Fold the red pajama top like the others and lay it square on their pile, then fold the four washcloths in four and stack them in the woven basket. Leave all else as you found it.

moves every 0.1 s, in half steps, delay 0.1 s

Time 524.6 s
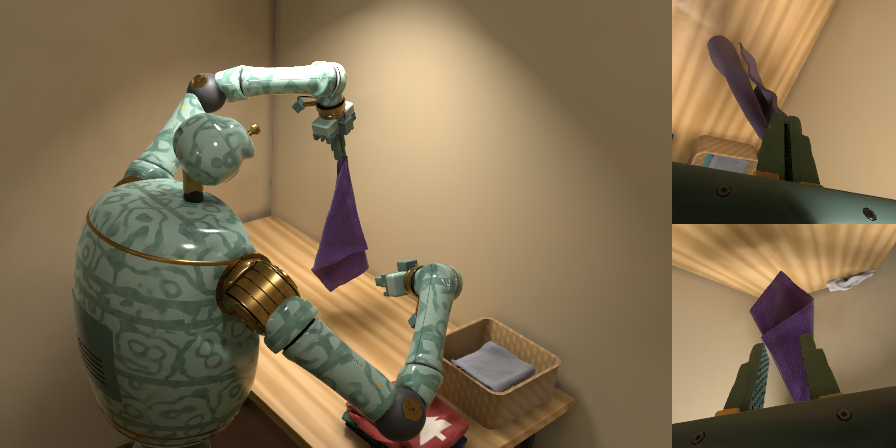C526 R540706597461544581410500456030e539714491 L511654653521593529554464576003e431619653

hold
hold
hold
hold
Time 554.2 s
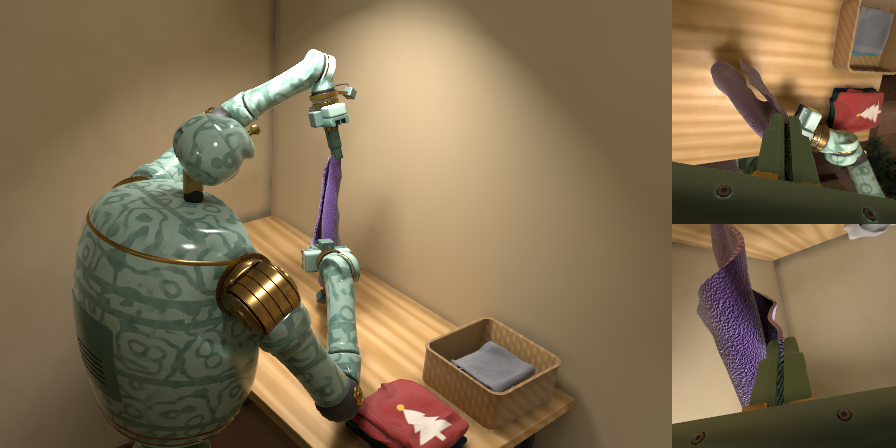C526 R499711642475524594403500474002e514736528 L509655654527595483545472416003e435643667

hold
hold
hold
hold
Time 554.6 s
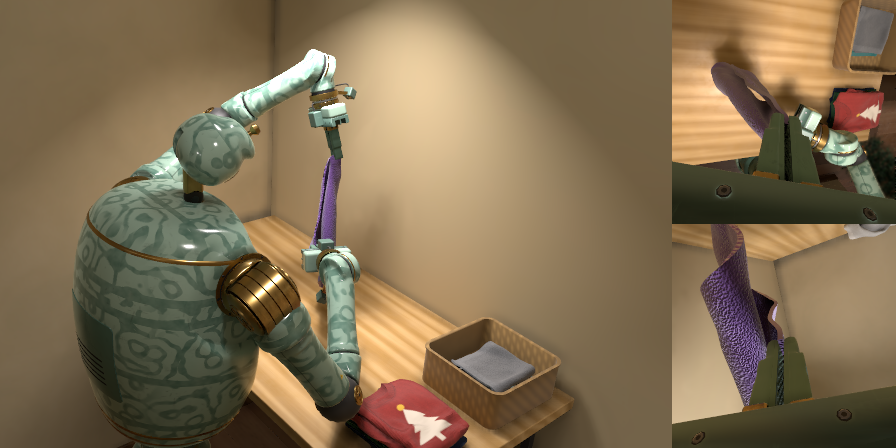C526 R499711642475524594403500474002e514736528 L509655654527595483545472416003e435643667

hold
hold
hold
hold
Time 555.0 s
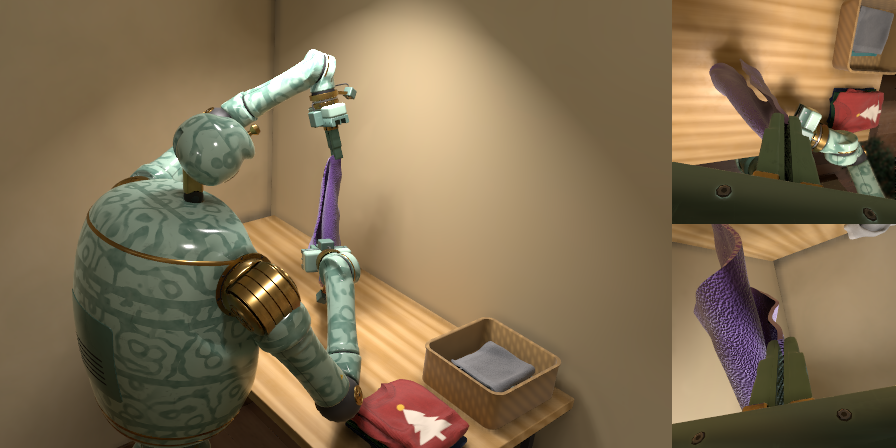C526 R499711642475524594403500474002e514736528 L509655654527595483545471416003e435643667

hold
hold
hold
hold
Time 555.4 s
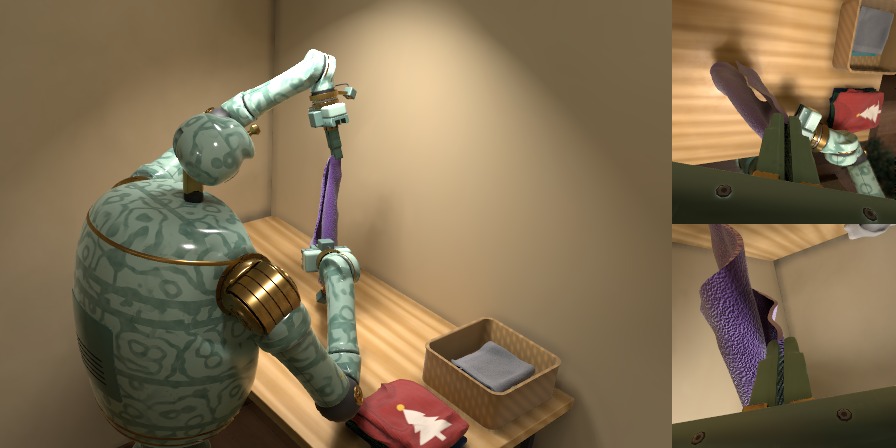C526 R499711642475524594403500474002e514736528 L509655654527595483545472416003e435643667

hold
hold
hold
hold
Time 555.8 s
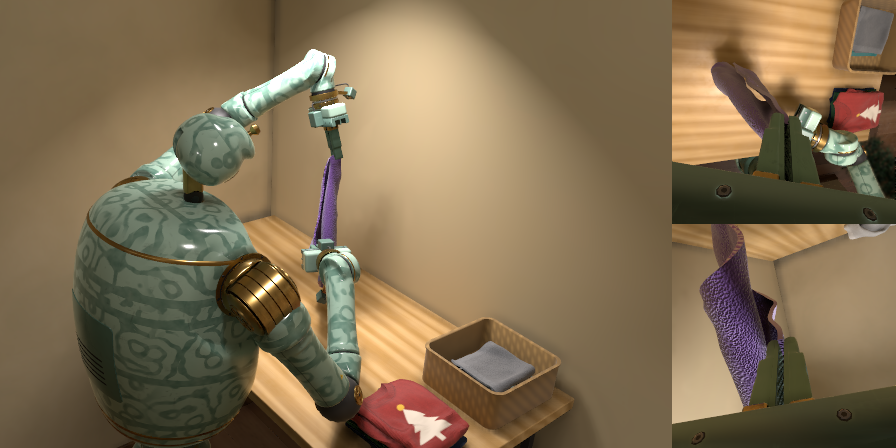C526 R499711642475524594403500474002e514736528 L509655654527595483545472416003e435643667

hold
hold
hold
hold
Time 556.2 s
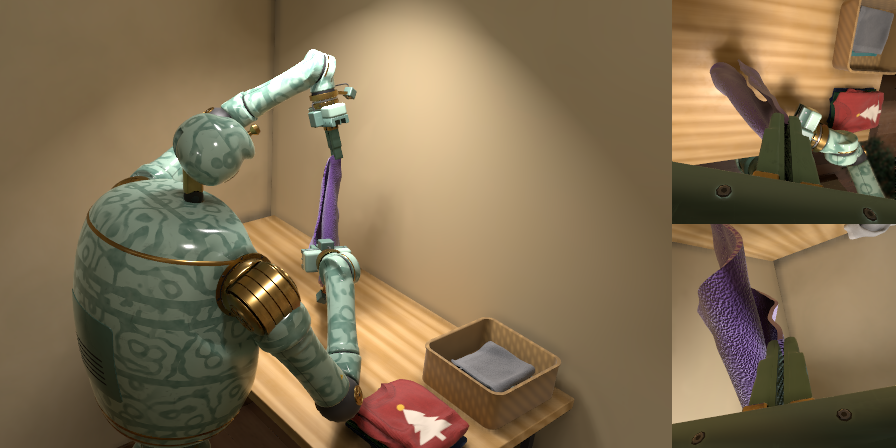C526 R499711642475524594403500474002e514736528 L509655654527595483545471416003e435643667

hold
hold
hold
hold
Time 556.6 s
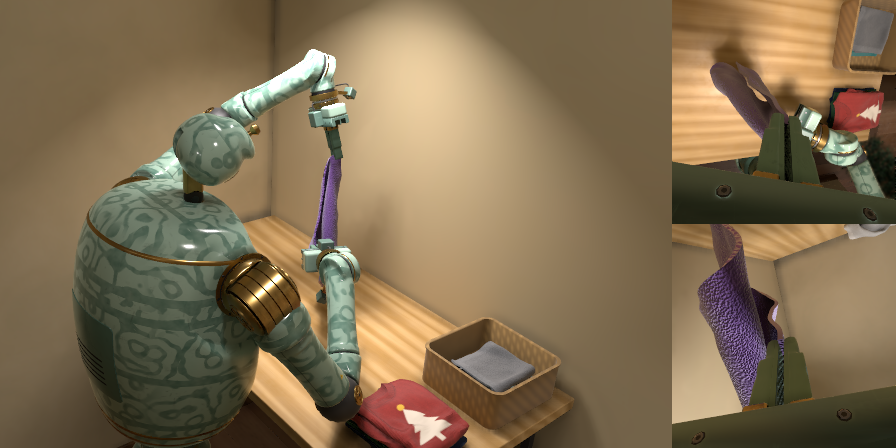C526 R499711642475524594403500474002e514736528 L509655654527595483545472416003e435643667

R501496494497500499500 L497498499500496500500
R505494489494498499500 L496500501500490500500
R507492486492498498500 L493500500498486501500
R508490483491498497500 L493500500498486501500
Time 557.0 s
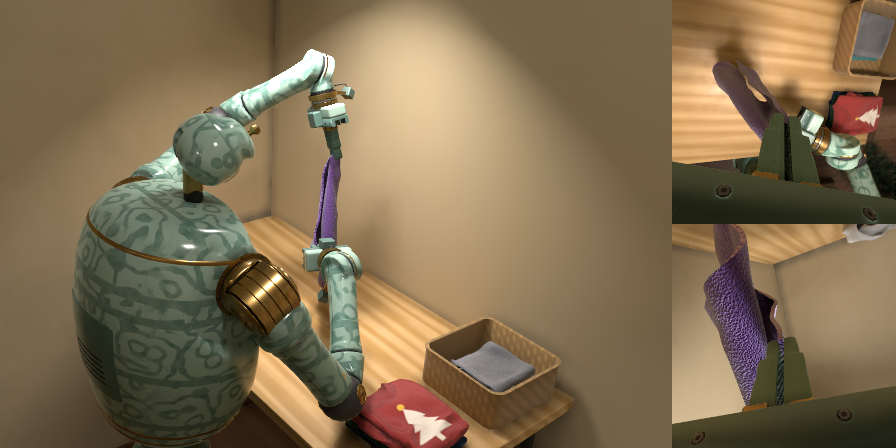C526 R500711641474527593404500473002e515735528 L509655654528595484550472418003e434643668

R508490480489496495500 L491500501498484501500
R509488477489494495500 L491502501498480501500
R512486475488494496500 L489502502498476501500
R512484472485494496500 L488504501498474501500
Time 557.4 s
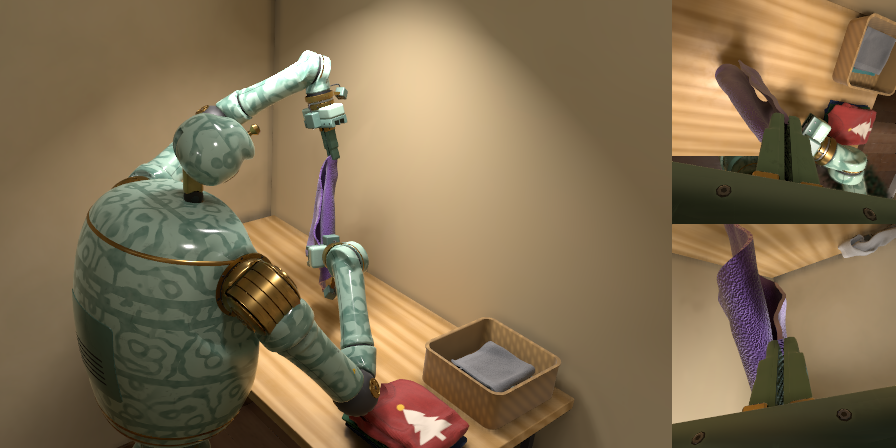C526 R502708636472535590405500470002e522731527 L507655654529595487561471426003e431643669

R514482467484494494500e542464498 L486504500497474502500
R517480464481494494500e544460497 L483506500497472502500
R518478463481492494500 L482508498497470502500
R519478460480492492500 L480510499498470504500
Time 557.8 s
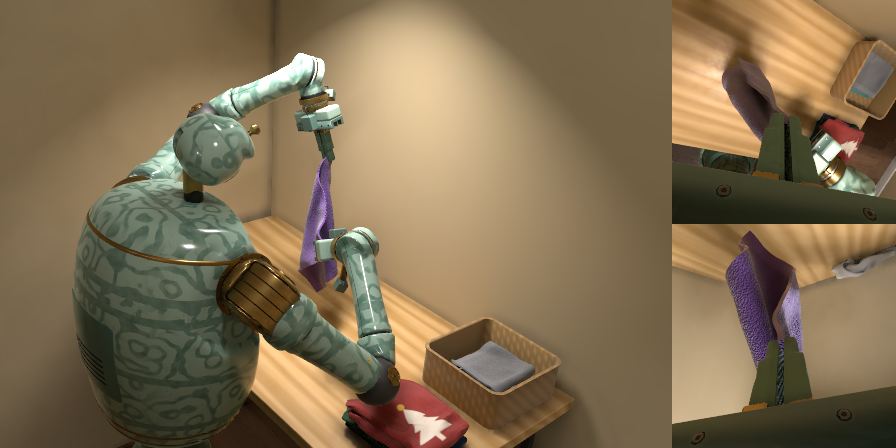C526 R506704629470547583406500466002e531724526 L504657655530595491575471441003e427642670

R521478459480492492500 L479510497499470503500
R521476459480492492500 L478512496499470503500
R518476459479492490500 L475516495498470504500
R516476460479492490500 L474518494498470504500
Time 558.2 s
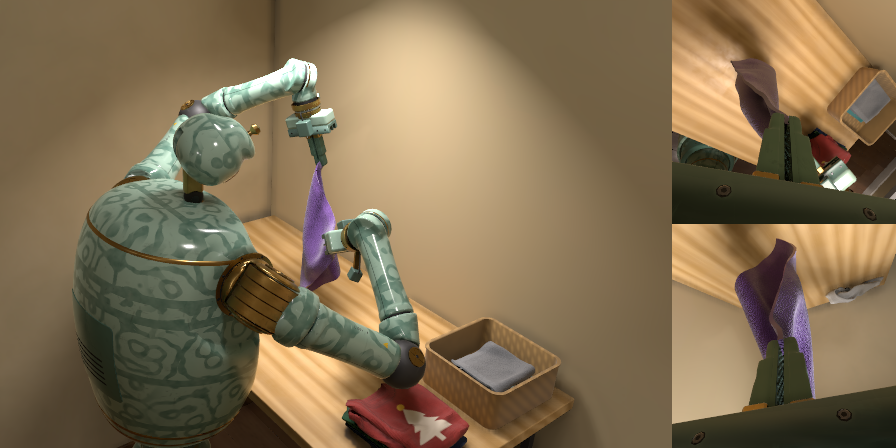C526 R511699620469561573408500461002e542711524 L499660654529596497588472461003e421641672

R515476461479492490500 L474518491499470503500
R512478460479492490500 L474520491498470501500
R510480462480494485500 L473524489497470502500
R509480467483494478500 L473526489497470502500
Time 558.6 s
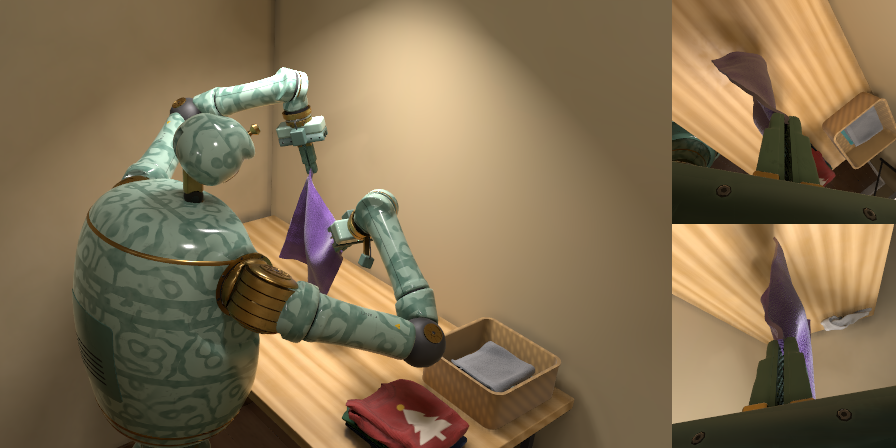C526 R514693611471574561410501456002e550697522 L494665652528596503595473483003e416640673

R506482469483496475500e516442509 L474528486497470502500
R501484470483496475500 L473528485498470504500e480490499
R498486472483496475500 L474528484498470504500e482488498
R496486473483496475500 L473530482498470501500
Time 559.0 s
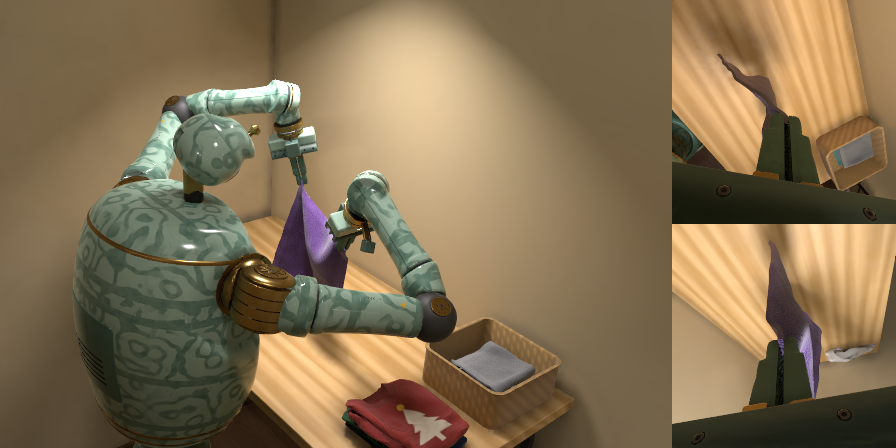C526 R515689604484585550413511452002e553683522 L488671650525597507597475506003e411639673

R495490475481496476500 L472530480497470502500
R493492476483496478500 L470528481497470502500
R491496477482494481500 L469528480497470502500
R490498478479494483500 L470526477496470501500
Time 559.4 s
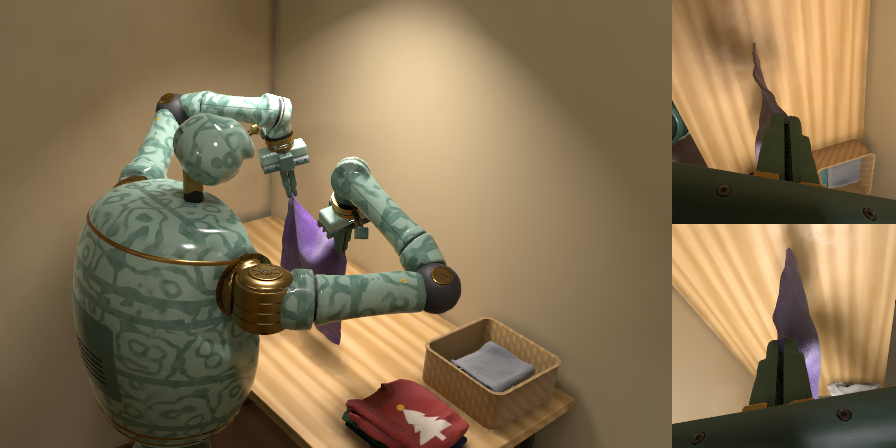C526 R513688599499593538417520448002e554669525 L482679646522597511593476529003e407638673

R488498482481496486500 L473524478496472501500
R488500482484496487500 L473522482497474502500
R489500483485496489500 L476518483498478501500
R490500485486496490500 L478516481497480499500
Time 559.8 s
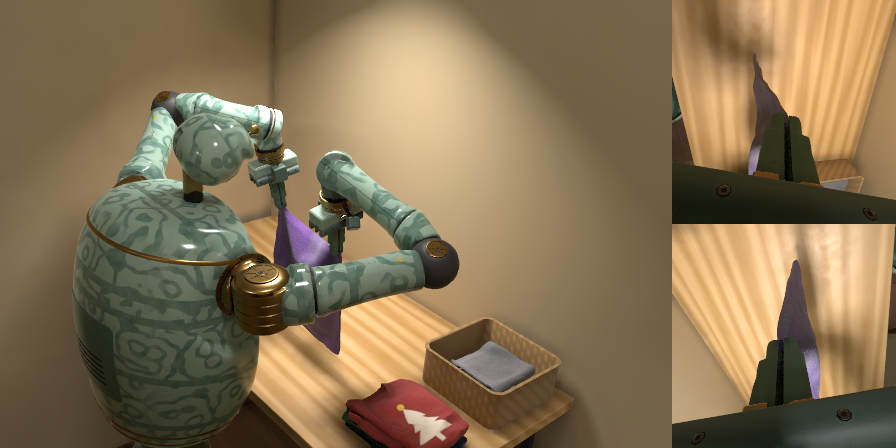C526 R511688595508597524421521442002e552659529 L476684641518598513585478549003e405636673

R491500487486496490500 L480514485497482499500
R493500490489498491500 L482512488498484501500
R494500492493498493500 L485510489498486501500
R494502492494498495500 L489508491498490501500
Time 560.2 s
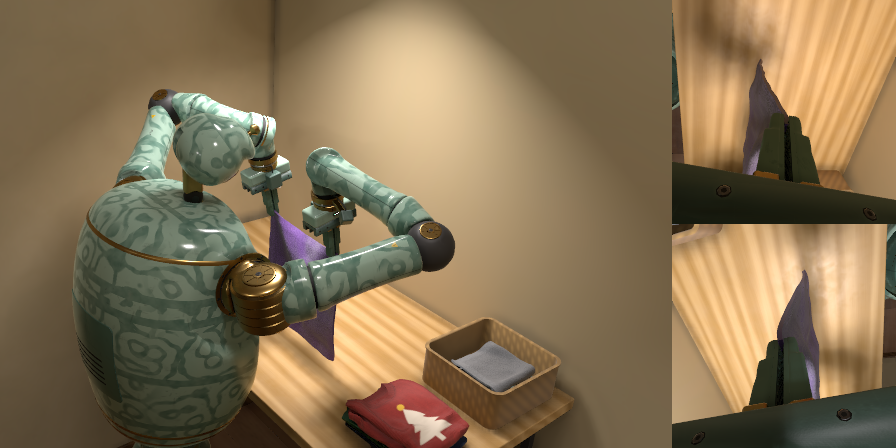C526 R509688592514598515424521439002e550652532 L471687638517598514577479560003e403635672

L494504495
hold
hold
hold
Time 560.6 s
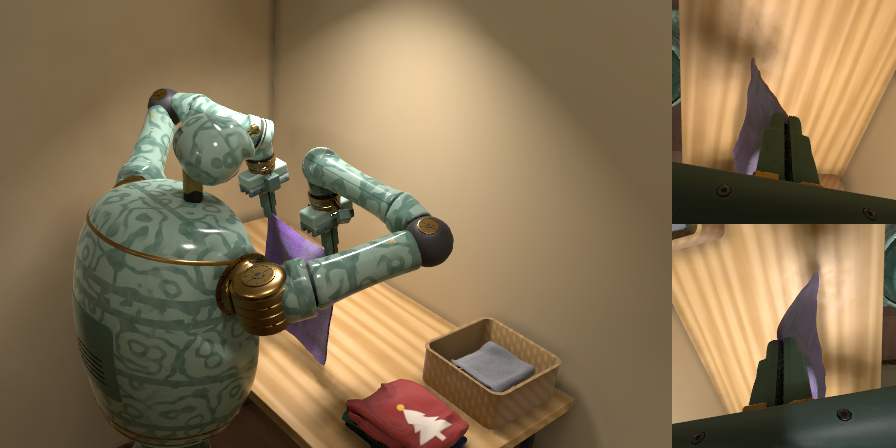C526 R509688592516598513424521438002e549650533 L470688638516598514576479562003e403635672

L499498498499498498500
hold
L500500500500500500500
L500500500
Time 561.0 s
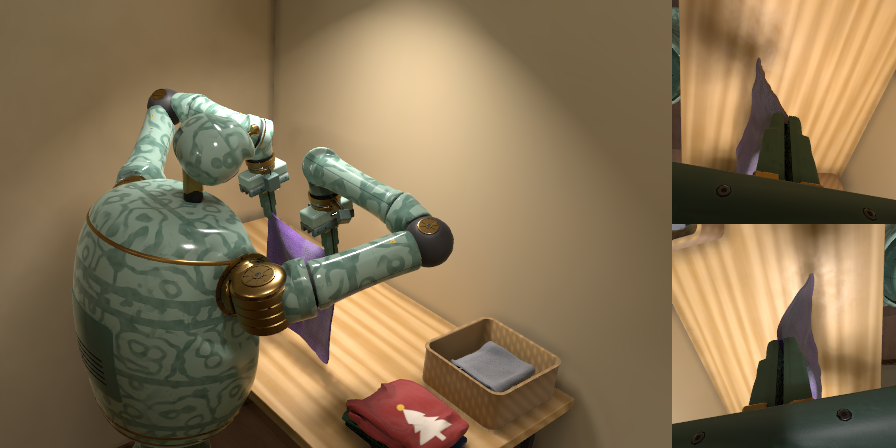C526 R509688592516598513424521438002e549650533 L470688637516598513575479563003e403635672

hold
hold
hold
hold
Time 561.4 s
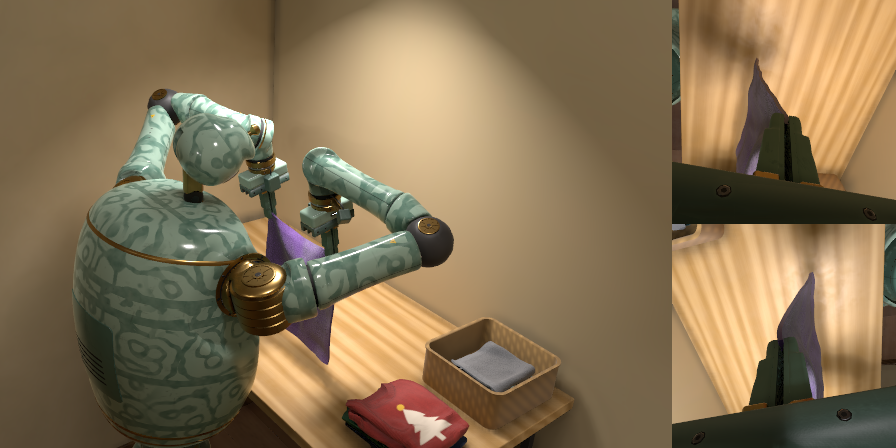C526 R509688592516598513424521438002e549650533 L470688637516598513575479563003e403635672

hold
hold
hold
hold
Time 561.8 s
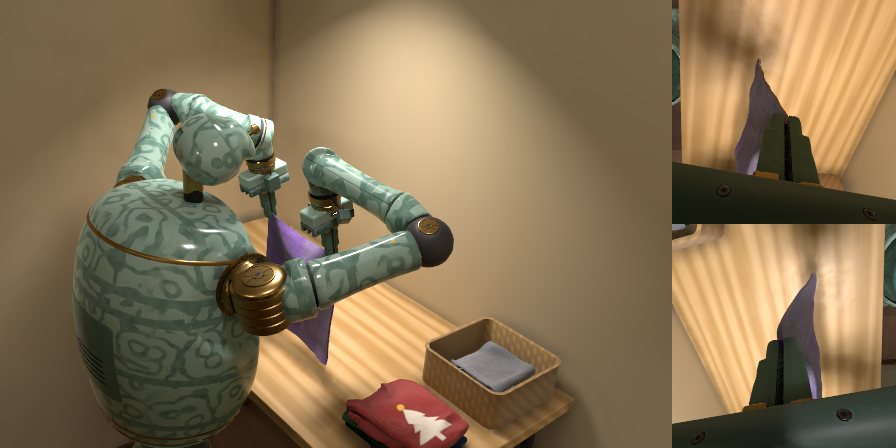C526 R509688592516598513424521438002e549650533 L470688637516598513575479563003e403635672

hold
hold
hold
hold
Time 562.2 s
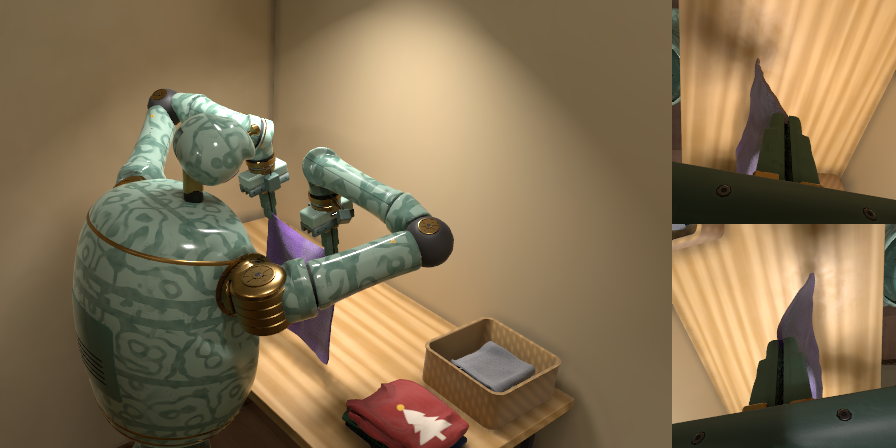C526 R509688592516598513424521438002e549650533 L470688637516598513575479563003e403635672

hold
hold
hold
hold
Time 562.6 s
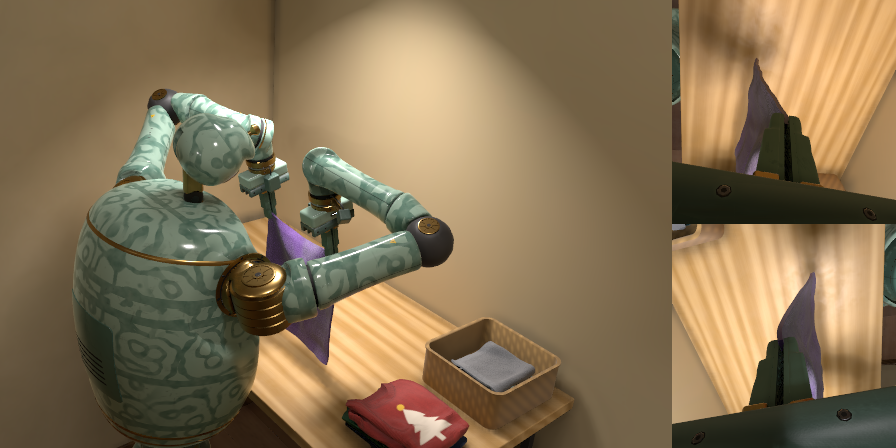C526 R509688592516598513424521438002e549650533 L470688637516598513575479563003e403635672

hold
hold
hold
hold
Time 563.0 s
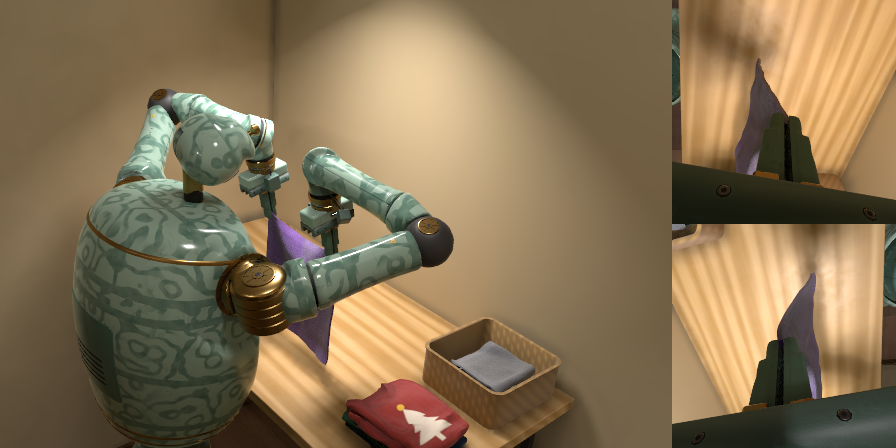C526 R509688592516598513424521438002e549650533 L470688637516598513575479563003e403635672

hold
hold
hold
hold
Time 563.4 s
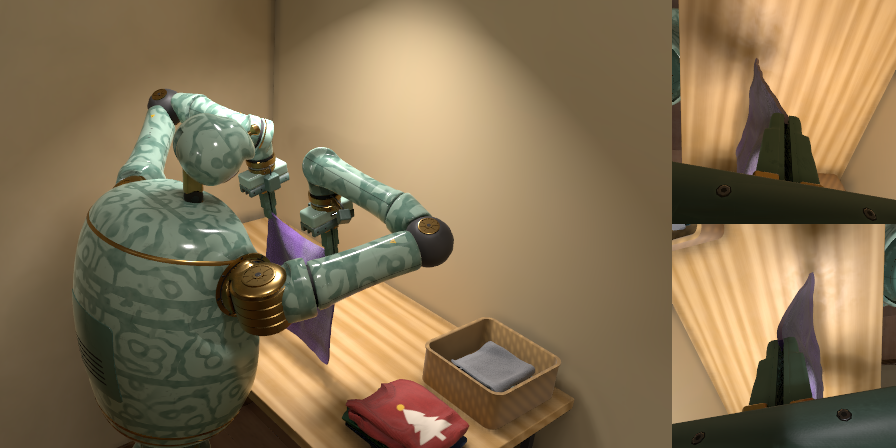C526 R509688592516598513424521438002e549650533 L470688637516598513575479563003e403635672

hold
hold
hold
hold
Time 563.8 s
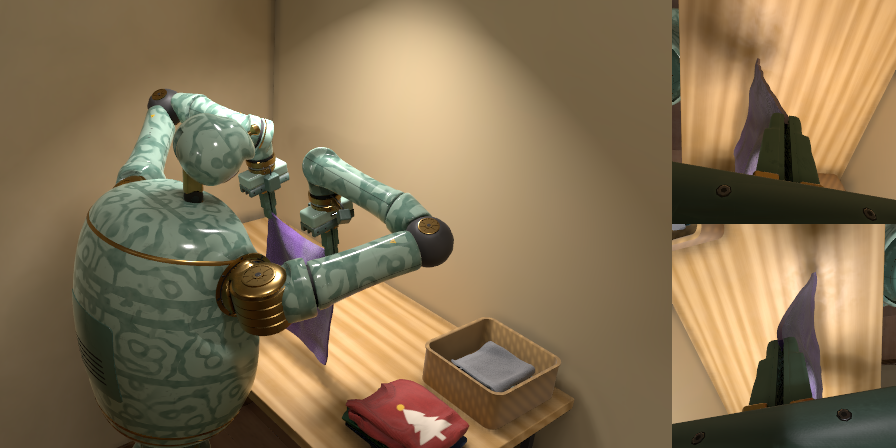C526 R509688592516598513424521438002e549650533 L470688637516598513575479563003e403635672

hold
hold
R494506495 L492506496
R489512488e502514503 L488512493
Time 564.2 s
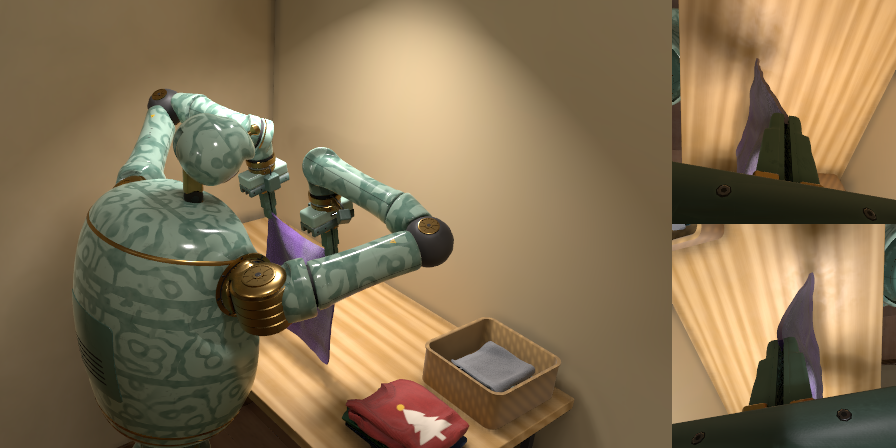C526 R509688591516598513424521438002e549650533 L470688637516598513575479563003e403635672

R490516485498498501500e502518503 L487516492
R492520488e505512497 L488518493
R494524492e503512498 L489522495
R495526493e504522502 L493526497
